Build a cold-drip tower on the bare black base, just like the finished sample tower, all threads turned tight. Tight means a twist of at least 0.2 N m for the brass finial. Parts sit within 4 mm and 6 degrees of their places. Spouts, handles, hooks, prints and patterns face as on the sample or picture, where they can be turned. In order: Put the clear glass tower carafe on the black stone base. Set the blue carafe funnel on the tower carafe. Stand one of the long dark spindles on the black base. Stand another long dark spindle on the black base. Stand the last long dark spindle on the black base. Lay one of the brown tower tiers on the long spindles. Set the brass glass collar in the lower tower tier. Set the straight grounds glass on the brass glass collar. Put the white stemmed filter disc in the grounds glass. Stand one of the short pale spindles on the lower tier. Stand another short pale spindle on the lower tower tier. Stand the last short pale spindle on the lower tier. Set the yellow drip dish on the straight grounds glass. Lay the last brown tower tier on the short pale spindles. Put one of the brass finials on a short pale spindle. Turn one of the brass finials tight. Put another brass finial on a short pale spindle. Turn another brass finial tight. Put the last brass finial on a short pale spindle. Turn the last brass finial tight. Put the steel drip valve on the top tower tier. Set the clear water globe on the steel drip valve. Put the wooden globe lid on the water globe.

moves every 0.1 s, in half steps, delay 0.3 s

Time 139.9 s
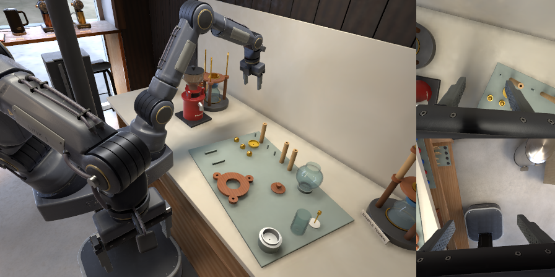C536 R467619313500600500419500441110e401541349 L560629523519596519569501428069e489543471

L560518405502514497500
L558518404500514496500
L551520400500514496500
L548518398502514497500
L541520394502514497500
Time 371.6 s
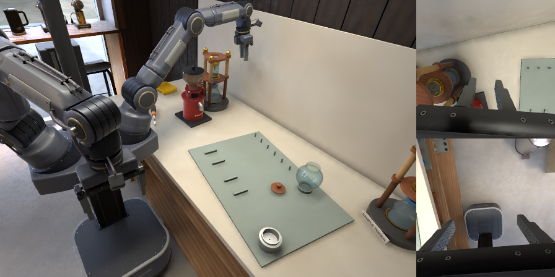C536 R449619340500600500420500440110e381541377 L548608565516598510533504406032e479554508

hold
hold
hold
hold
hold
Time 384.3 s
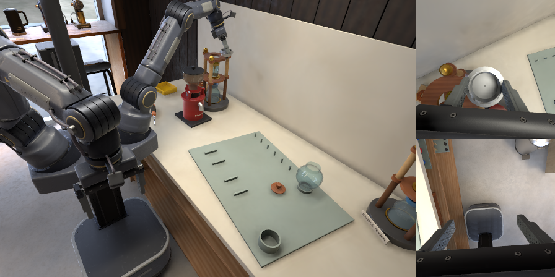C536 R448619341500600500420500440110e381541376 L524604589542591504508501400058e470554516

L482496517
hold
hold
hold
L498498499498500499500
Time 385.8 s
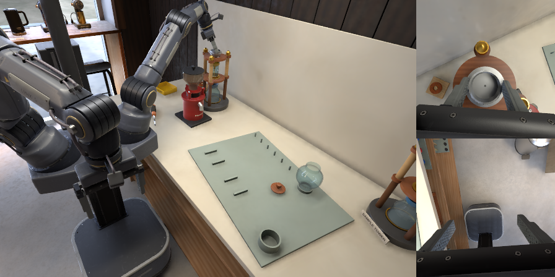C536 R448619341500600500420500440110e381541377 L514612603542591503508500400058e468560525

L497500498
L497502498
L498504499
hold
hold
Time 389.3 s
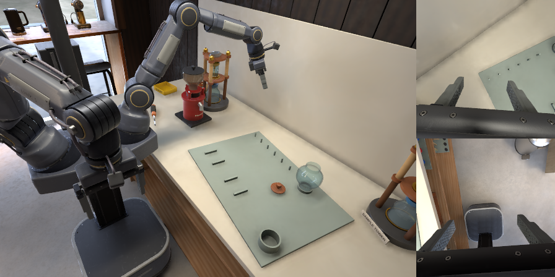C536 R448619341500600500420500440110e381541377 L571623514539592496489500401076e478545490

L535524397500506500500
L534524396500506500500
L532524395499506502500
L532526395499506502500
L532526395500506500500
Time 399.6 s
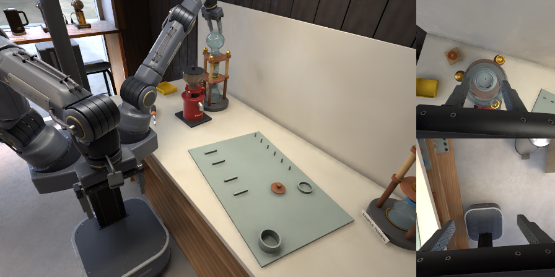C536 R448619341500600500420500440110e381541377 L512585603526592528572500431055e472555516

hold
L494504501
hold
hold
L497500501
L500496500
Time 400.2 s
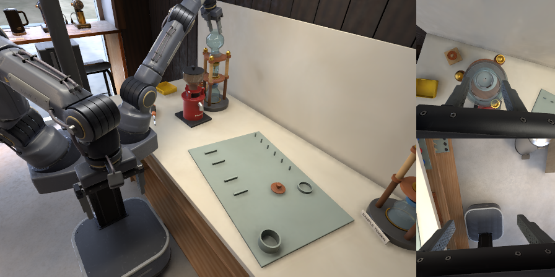C536 R448619341500600500420500440110e381541377 L511585603527592528572500431055e472554516

hold
L496496500
L493496500
L491498499
L491496499
L491496499
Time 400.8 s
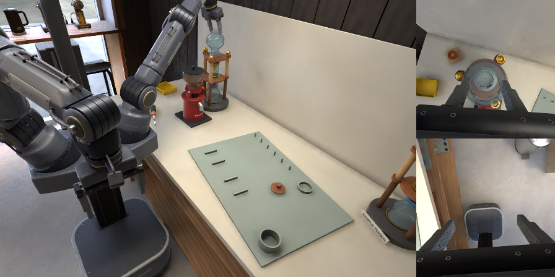C536 R448619341500600500420500440110e381541377 L511585603526593527572500431055e472555516

hold
hold
hold
L497496501
L500496500
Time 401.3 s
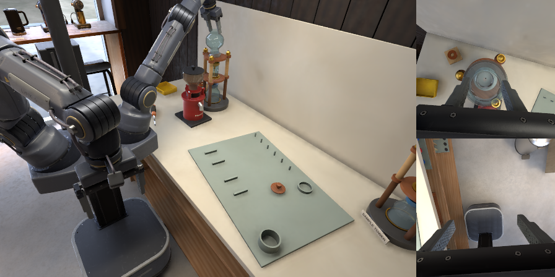C536 R448619341500600500420500440110e381541376 L511585603526593527572499431055e472554516

L502496501
L503496499
hold
hold
hold
L498490499
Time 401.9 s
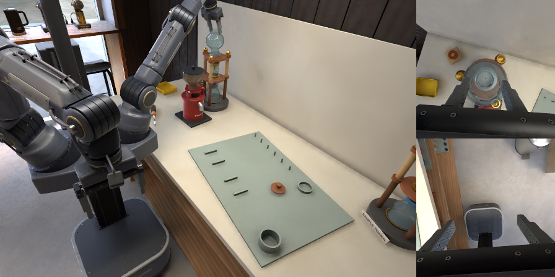C536 R448619341500600500420500440110e381541377 L511586603525593527573501431055e472555516

L498486499
L498482499
L498482499
L498486499
hold
hold
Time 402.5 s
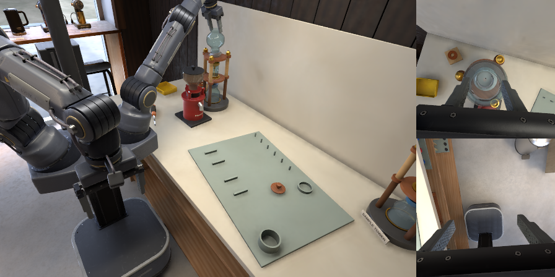C536 R448619341500600500420500440110e381541377 L512583603526593527573500431055e472556518

hold
hold
L502496497503500507500
L510498495505500515500
L516500494504500517500
L513500494502500516500
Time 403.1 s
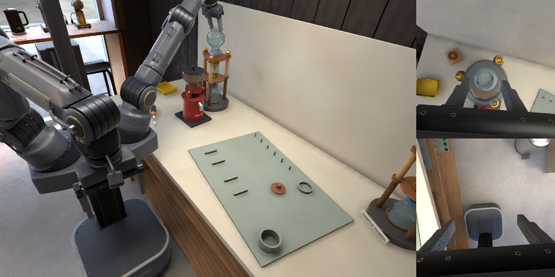C536 R448619341500600500420500440110e381541377 L512583603525593527573501431055e472556518

L505498496503500509500
hold
hold
hold
hold
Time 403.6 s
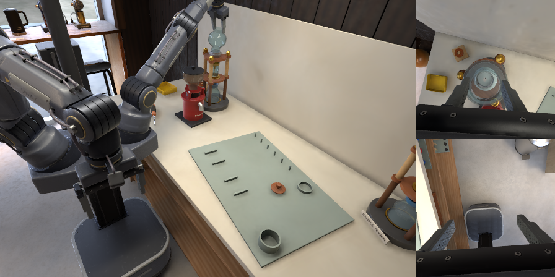C536 R448619341500600500420500440110e381541376 L515583602513594531572512432055e475561521

hold
L497498498
hold
hold
L497496498
hold
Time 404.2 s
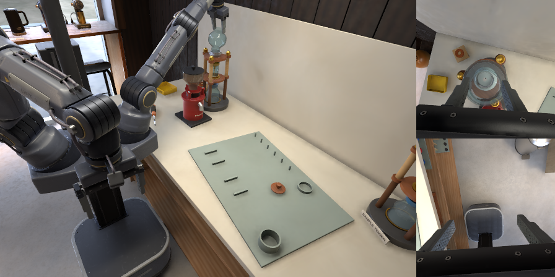C536 R448619341500600500420500440110e381541376 L516584602514594531572512431055e475561520

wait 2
L494498498
hold
L494500498
hold
L497500498
hold
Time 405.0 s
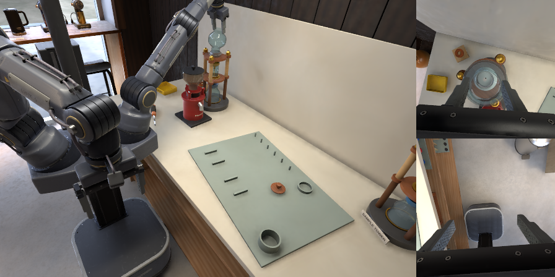C536 R448619341500600500420500440110e381541376 L515584601514594531572512431055e475560519

hold
L497496501
L496500500
L496504500
hold
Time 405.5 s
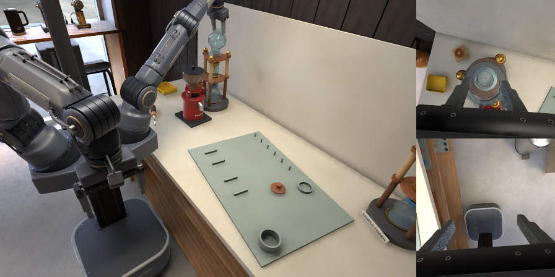C536 R448619341500600500420500440110e381541376 L515585601513594531572512431055e476560519

hold
hold
hold
L497502498
L496508500
L494506501499500494500
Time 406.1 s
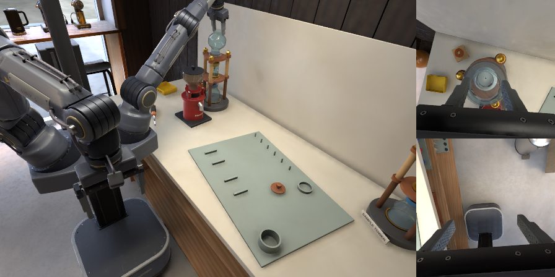C536 R448619341500600500420500440110e381541376 L515586602513594531572512431055e476559518

L492502505498498489500
L489502502496498488500
L487504501498500489500
L487506501498500489500
L487508501498500489500
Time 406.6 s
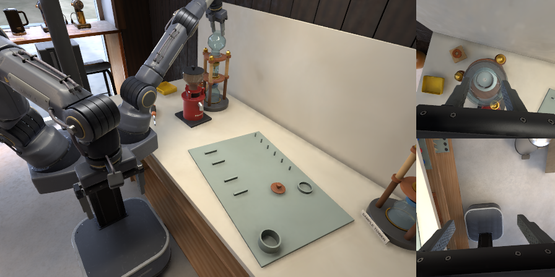C536 R448619341500600500420500440110e381541376 L514587602519594530573507432055e475557516

L490506501497500493500
hold
hold
hold
L497514501
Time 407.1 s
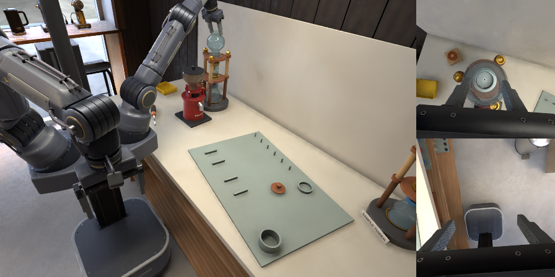C536 R448619341500600500420500440110e381541377 L512587603526592529573501432055e473554514

L499522502
L499528502
L499528502
L499528502
L499526502
L498524503497502501500
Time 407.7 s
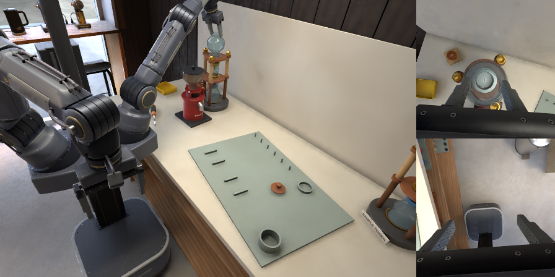C536 R448619341500600500420500440110e381541377 L512591603526592529573501432055e474554514

hold
hold
L497524501
hold
hold
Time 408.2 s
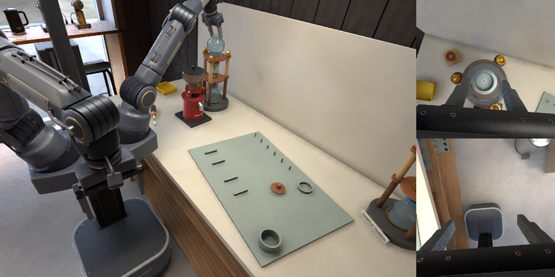C536 R448619341500600500420500440110e381541377 L513592603527592529572500431055e473554513

L496514500
L496506500
L494496498
L492488497
L495486497
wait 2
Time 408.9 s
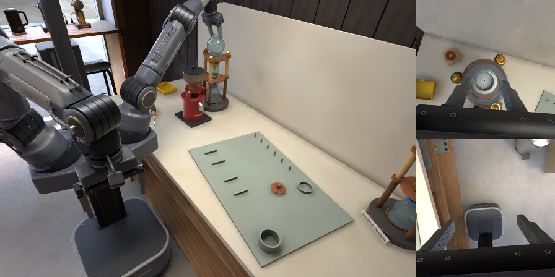C536 R449619341500600500420500440110e381541377 L512591603526593527572500431055e473554514

hold
L496500500
L496508500500500500512
hold
hold
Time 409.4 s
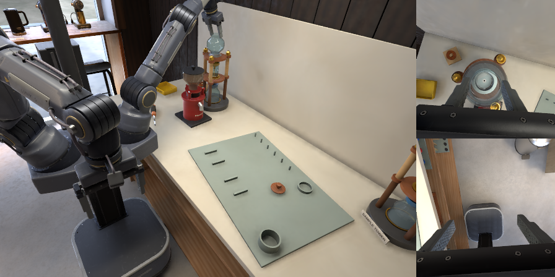C536 R448619341500600500420500440110e381541376 L512591603526593528572501431055e473554514

hold
L497494498
L495468492
L496442481
L509448449
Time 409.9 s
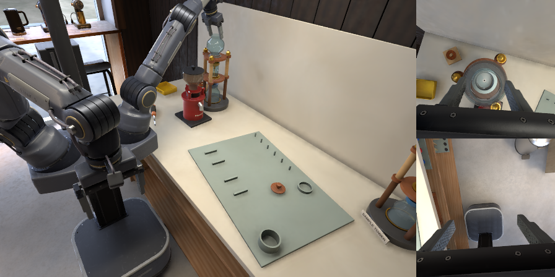C536 R448619341500600500420500440110e381541376 L512591603526593528572501431067e473554514

L529476419
L546506403
L552526405
L559538407
L562540414
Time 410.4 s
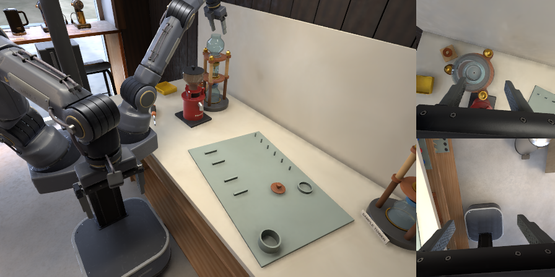C536 R448619341500600500420500440110e381541377 L518583588526592528572501431067e471545501

L565540418
L566542419
L570542421
L570544421
L571546420
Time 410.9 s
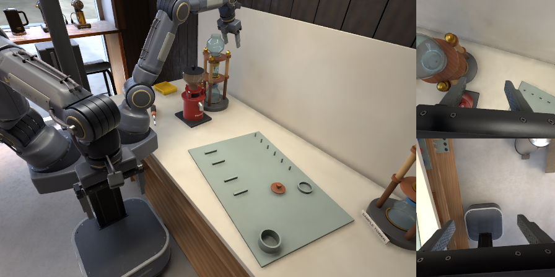C536 R448619341500600500420500440110e381541377 L535594565526593528572501431067e467539490

L567544422498500499473
L566546419498504499500
L562546419501508498500
L558548414502510497500
L553548410502512497500
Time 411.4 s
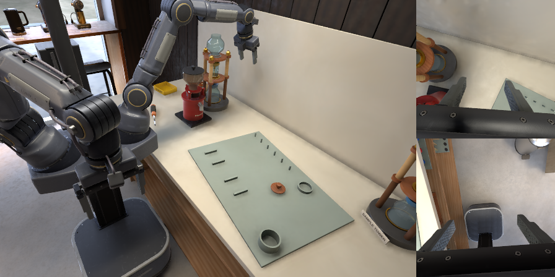C536 R448619341500600500420500440110e381541377 L554607543526593527572500431067e472541487

L546550410501512498500
L541550407501512498500
L532552402502512497500
L523550401502512497500
L516550398502514497500
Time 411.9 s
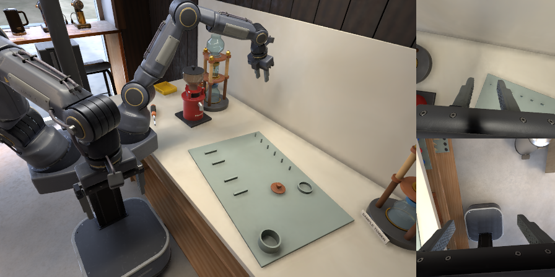C536 R448619341500600500420500440110e381541377 L569620519530592526564501424040e479544482

L509548401502512497500
L502550397500512496500
L497550394499512497500
L492546397501512498500
L489546398502512497500
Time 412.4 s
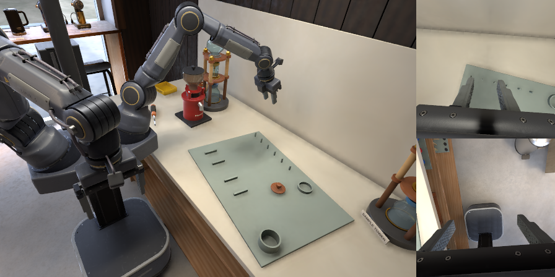C536 R448619341500600500420500440110e381541377 L573634492536590524555500417040e482545474

L485550393500512496500
L484550395499512497500
L487548399501512498500
L488548397502512497500
L490550394502512497500
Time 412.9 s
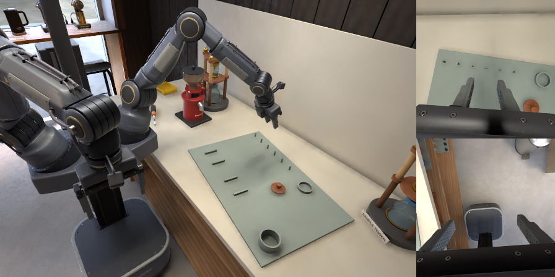C536 R448619341500600500420500440110e381541377 L571648465540589521546500411040e485548461

L495548397500512496500
L501550398499514497500
L506554399499514497500
L511556402500512496500
L513554409500510496500
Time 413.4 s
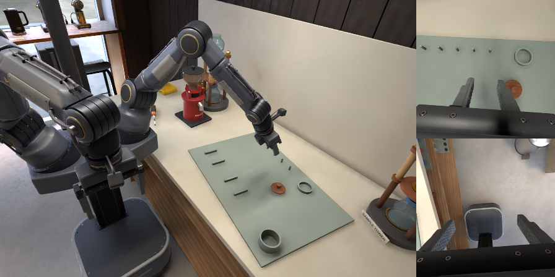C536 R448619341500600500420500440110e381541377 L570662437545588517535500406040e489556443

L511534443501508498500
hold
hold
L496496502
L497498501
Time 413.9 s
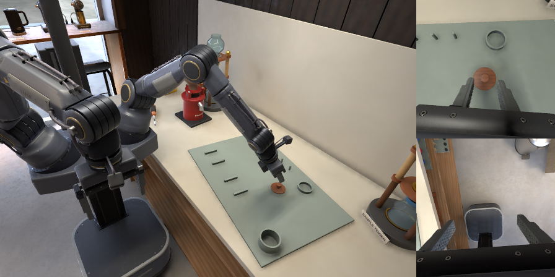C536 R448619340500600500420500440110e381541377 L573673419548587515528501404040e492567431

hold
hold
L499496502
hold
hold
hold
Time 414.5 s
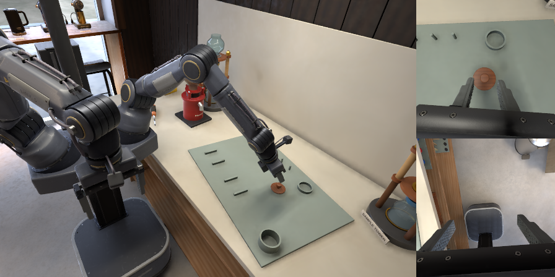C536 R448619341500600500420500440110e381541377 L573672419548587514528500404040e492567431

L508538505e521532497
L518576509
L520580510
L513554506
L505526503
hold
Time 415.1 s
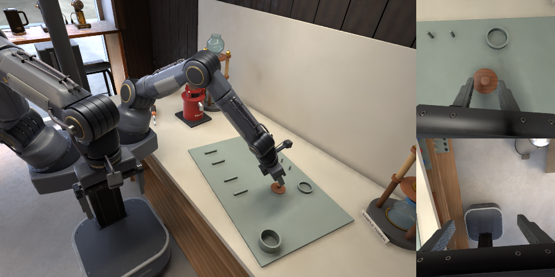C536 R448619341500600500420500440110e381541377 L576683420548587515528501404040e497576430

hold
L496498502500500500460
L497498501
hold
hold
hold
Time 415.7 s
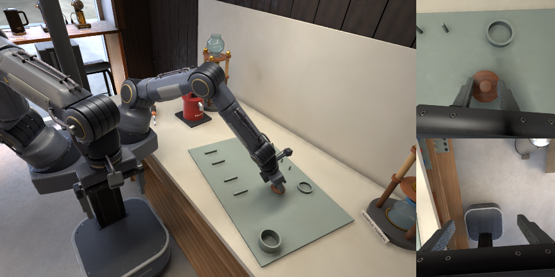C536 R448619341500600500420500440110e381541377 L577688421548587514528500404040e498579429

hold
L497492501
L497468501
L497446501
L497454501
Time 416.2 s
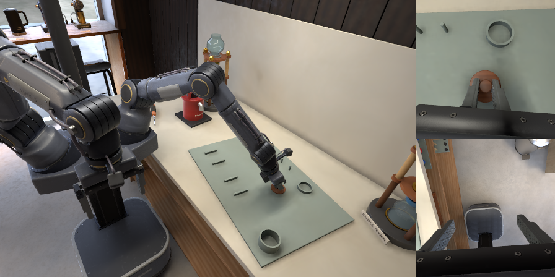C536 R448619341500600500420500440110e381541377 L577688421548587514528500404021e498579429

hold
hold
hold
L488470537498488499500
L478444574498478499500
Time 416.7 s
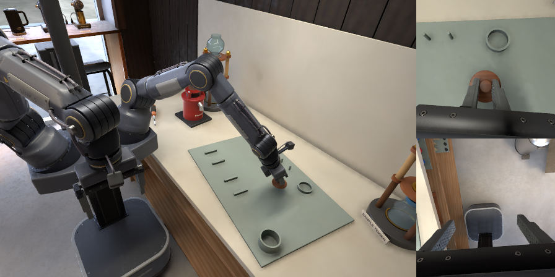C536 R448619341500600500420500440110e381541377 L577680421548587514528500404021e497574431

L477432595500472500500
L482436598502472501500
L487440598502472501500
L489442598500474500500
L494440601500472500500
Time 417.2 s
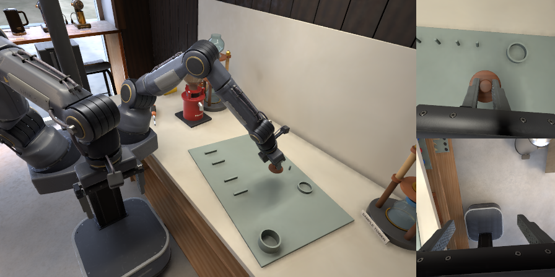C536 R448619341500600500420500440110e381541377 L574668438545587522545500411021e492563438

L497440600500472500500
L500442600501474498500
L500444595501474498500e494480546
L501442598502474501500
L501442598500474500500
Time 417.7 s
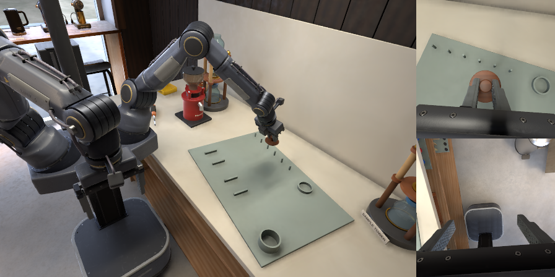C536 R448619341500600500420500440110e381541377 L573653464538587532565500424021e489553451

L497442600500472500500
L492442597500472500500
L489440598500474500500
L485442597501474498500
L481442597501472498500
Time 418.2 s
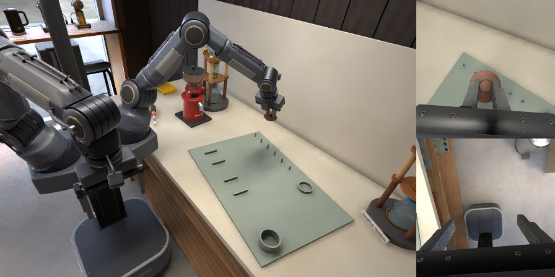C536 R448619341500600500420500440110e381541377 L573639490528587541582500443021e487550462

L474442595500472500500
L468442594500474500500
L462442592502474501500
L457442589502474501500
L450442589500472500500
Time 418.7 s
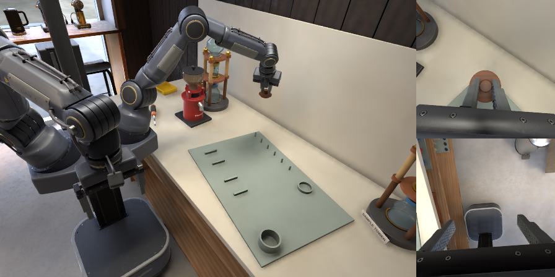C536 R448619341500600500420500440110e381541377 L568624516518587546593500464021e485547470

L448444585500474500500
L444446583500474500500
L440446583501480498500
L438448579501488498500
L435448579500494500500
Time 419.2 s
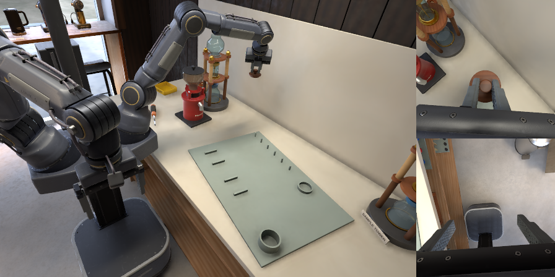C536 R448619341500600500420500440110e381541377 L555609539506587549599500488021e482545477

L435450579
L435450579502498501500
L435450579
L435450579
L434452581
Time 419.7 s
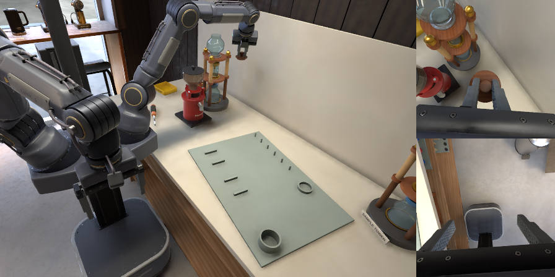C536 R448619341500600500420500440110e381541377 L539596560503587550600500494021e475542483

L437454583
L440454585
L444456587
L446462591
L449478593
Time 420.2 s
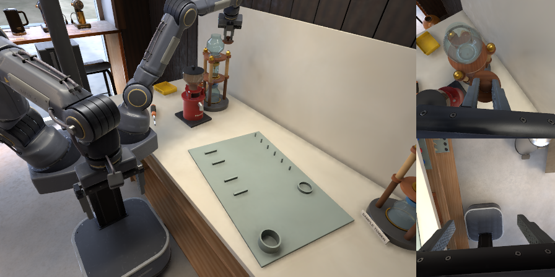C536 R448619341500600500420500440110e381541377 L523584581503587550600500494021e475543490

L455494592
L468502560
L486500522
L496496500501500498500
hold
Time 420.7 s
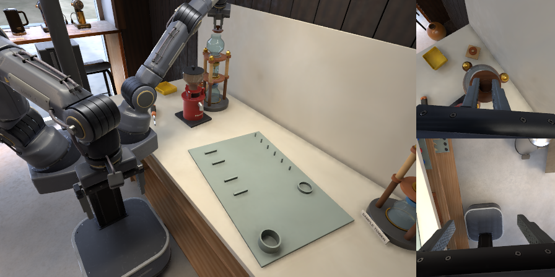C536 R448619341500600500420500440110e381541377 L512580603502587550600501494021e479553507

hold
L496506502
L494516501503500499500
L496520500504500500500
L497518498
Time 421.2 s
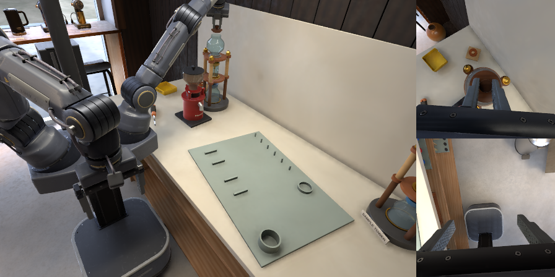C536 R448619341500600500420500440110e381541377 L512580603503586550600500494021e479553506

L496512500
hold
L496500500
L497500498
L498504499
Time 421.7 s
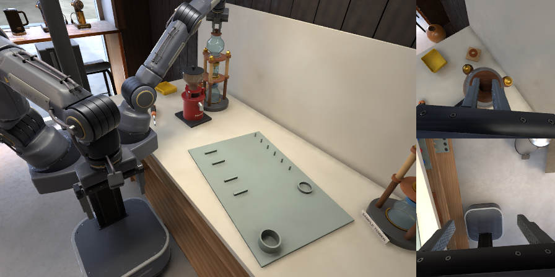C536 R448619341500600500420500440110e381541377 L512584603503585552600500494021e479551503

L497506501
L497506501
hold
hold
L497500501500500500511
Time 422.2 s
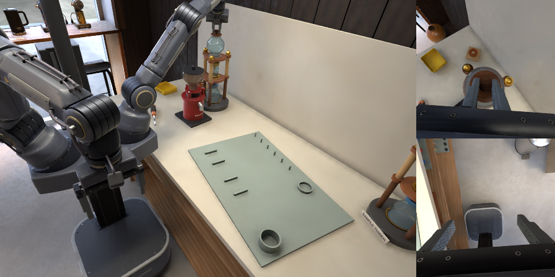C536 R448619341500600500420500440110e381541377 L512585603503585552600500494021e479551503

hold
hold
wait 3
L494480494
L495452482
L494440453
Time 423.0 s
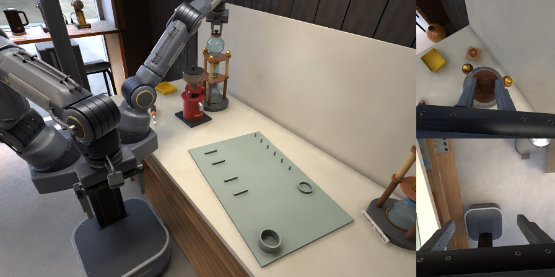C536 R448619341500600500420500440110e381541377 L512586603503585552600501494032e479551503

L494456417
L491476392
L488486385
L490492413
L495496459
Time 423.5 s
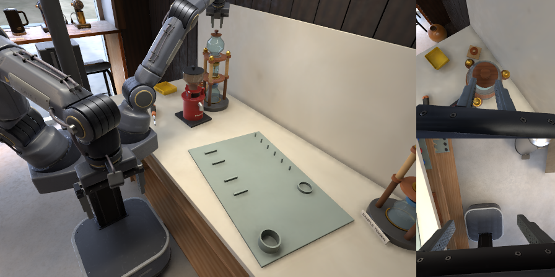C536 R448619341500600500420500440110e381541377 L512576591503585552600500494032e470541491

L498500492
hold
hold
hold
hold
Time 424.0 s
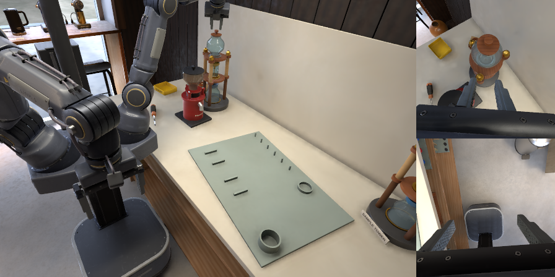C536 R448619341500600500420500440110e381541377 L510575576503585552600500494032e458535487

hold
L497498501
hold
hold
hold
